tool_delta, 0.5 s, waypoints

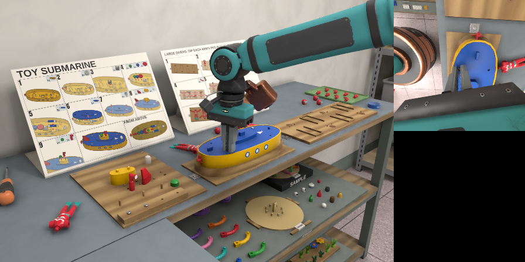R 82 392 853, 0 100 0, -82 0 57, 7. Base. Camera 460, 0 38 93, 100 1 0

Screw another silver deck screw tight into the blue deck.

R500500500500500634493 B500500500
